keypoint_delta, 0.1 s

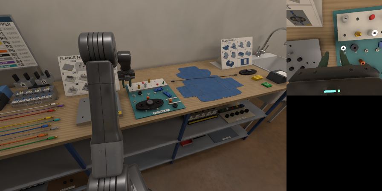R -119 519 744, -4 99 10, 96 1 29, 35. Camera 627, 0 63 77, 100 0 0

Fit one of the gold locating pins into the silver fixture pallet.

R543502556508503483508502483
